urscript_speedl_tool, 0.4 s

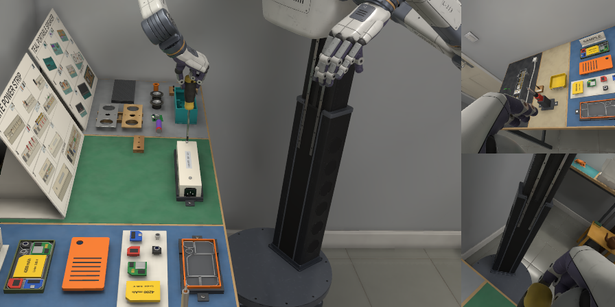R -52 614 1459, -5 98 22, 95 -2 31, 15, tips 16 26 124, 15 67 125, 6 45 63, -10 43 56, -22 41 51. L 254 380 1036, 0 100 0, 78 0 62, 96, tips 15 12 123, 21 -106 124, 4 -106 125, -13 -107 122, -28 -104 102. Base. Camera 846, 5 49 87, 100 -10 0

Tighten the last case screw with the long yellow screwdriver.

speedl(in_tool([-0.002, 0.003, 0.010, -0.16, -0.01, 0.73]), a=5) # right
rq_move(253) # right
set_thumb([0.000, 0.000, 0.000]) # right
set_index([0.000, 0.000, 0.000]) # right
set_middle([0.000, 0.000, 0.000]) # right
set_ring([0.000, 0.000, 0.000]) # right
set_little([0.000, 0.000, 0.000]) # right
speedl(in_tool([0.000, 0.000, 0.000, 0.00, 0.00, 0.00]), a=5) # left
rq_move(0) # left
set_thumb([0.000, 0.000, 0.000]) # left
set_index([0.000, 0.000, 0.000]) # left
set_middle([0.000, 0.000, 0.000]) # left
set_ring([0.000, 0.000, 0.000]) # left
set_little([0.000, 0.000, 0.000]) # left
set_base([0.000, 0.000, 0.000])
